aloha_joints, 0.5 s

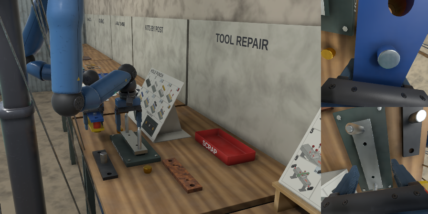R joints -39 -13 116 0 -103 -50, 293 -43 111, 0 0 -100, -100 1 0, 76. L joints -31 -38 122 0 -84 121, 182 156 62, 0 0 -100, -100 0 0, 58. Torso joints 838. Base. Camera -29 -1218 569, 35 89 -29, 93 -37 0
[-0.545, -0.668, 2.137, -0.002, -1.466, 2.112, 0.62, -0.681, -0.228, 2.022, -0.002, -1.790, -0.876, 0.81, 0.838, 0.000, 0.000, 0.000]

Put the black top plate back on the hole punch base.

[-0.710, -0.467, 2.310, -0.004, -1.844, 2.275, 0.52, -0.746, -0.568, 2.286, -0.001, -1.719, -0.812, 0.81, 0.839, 0.000, 0.000, 0.000]
